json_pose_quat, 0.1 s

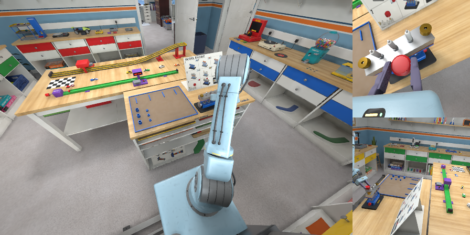R 565 -386 141, 81 -23 -53, -28 -96 -1, 41. Base. Camera 11 158 695, 62 -24 -75, -35 -93 0
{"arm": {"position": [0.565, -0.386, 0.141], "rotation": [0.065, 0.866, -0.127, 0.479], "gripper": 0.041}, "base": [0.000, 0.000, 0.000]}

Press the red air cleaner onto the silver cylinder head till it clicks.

{"arm": {"position": [0.566, -0.385, 0.124], "rotation": [0.068, 0.872, -0.126, 0.468], "gripper": 0.032}}
